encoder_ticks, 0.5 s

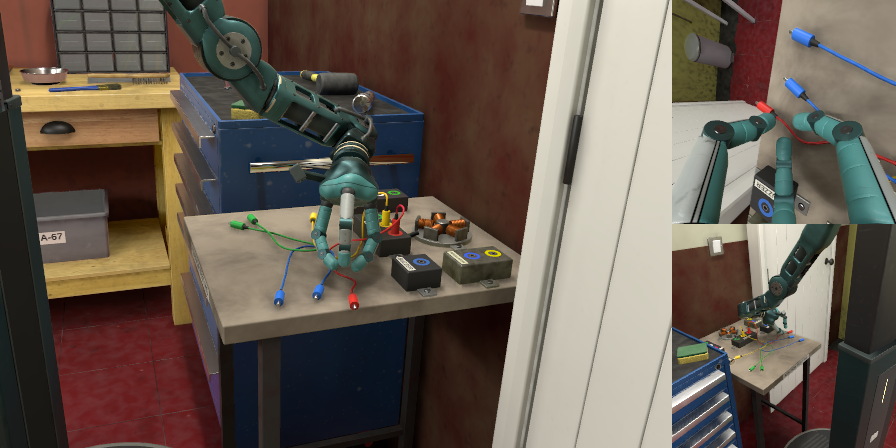R joints -18 29 35 -65 -106 -56, 443 -66 847, -9 -58 -81, 13 80 -59, 23, tips 0 -20 153, 17 10 152, -17 10 153. Torso joints 790. Base. Camera 338 -949 1246, 9 93 -36, 100 -9 3
1847,2372,2441,1311,842,1412,23,0,-20,153,17,10,152,-17,10,153,790,0,0,2048

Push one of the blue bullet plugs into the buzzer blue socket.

1872,2313,2524,1315,817,1391,23,0,-20,153,17,10,152,-18,11,152,790,0,0,2048
